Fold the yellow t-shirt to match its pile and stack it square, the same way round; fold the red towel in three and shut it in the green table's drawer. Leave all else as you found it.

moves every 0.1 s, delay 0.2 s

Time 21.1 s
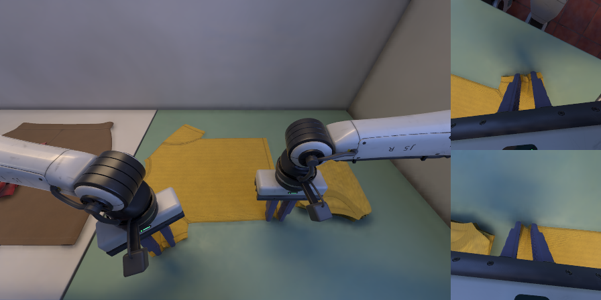C545 R533614301500600500400500500017e604529286 L465614284500600500415500447018e390535288 E503545

hold
R500502500499500500495 L500503499500500500494
hold
R500503500
hold
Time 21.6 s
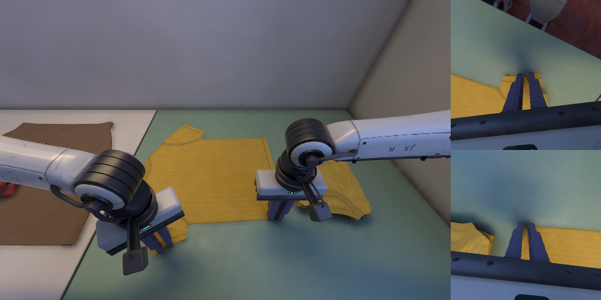C545 R533614301500600500400500500013e604529286 L465614284501600500415501447012e390535288 E503545

R500502500500500500496 L499503500500500501497
L499503500500500501505
hold
hold
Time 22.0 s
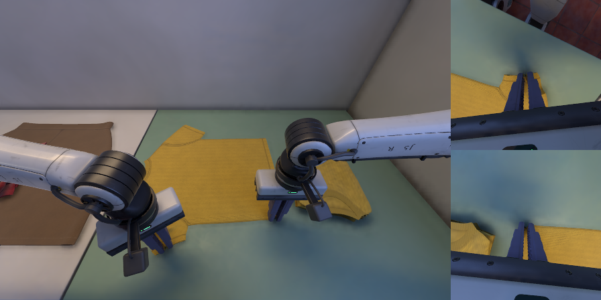C545 R533614301500600500400500500008e604529286 L465614284500600500415500448008e390535289 E503545

R500503500500500500497 L499503499499500500505
hold
R500502500499500500503 L500503500500499500490
hold
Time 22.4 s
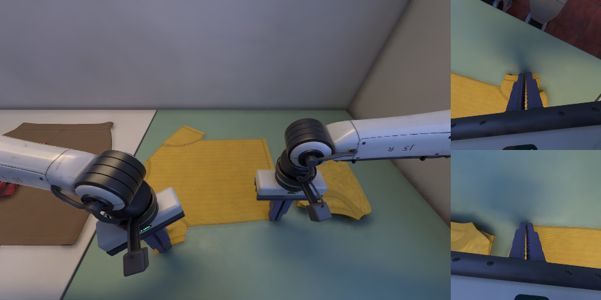C545 R533614301501600501400501500004e604529286 L465614284500600500415500448005e390535288 E503545

R500503500500500501495
hold
hold
R500502500
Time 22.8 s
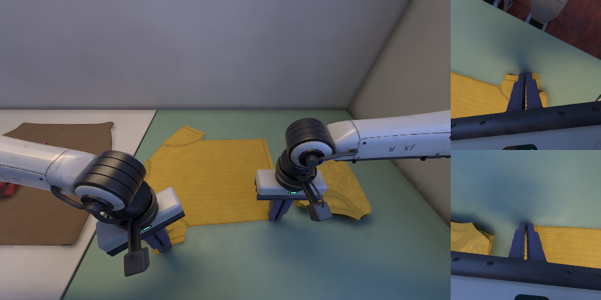C545 R533614301500600500400500500005e604529286 L465614284500600500415500447003e391535289 E503545

hold
hold
L499502500
hold
R500503500
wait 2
R500501500499500500500 L500497501499502500500
R500499501498500500500 L500492503498504500500
R500497502497500500500 L499488505498505499500
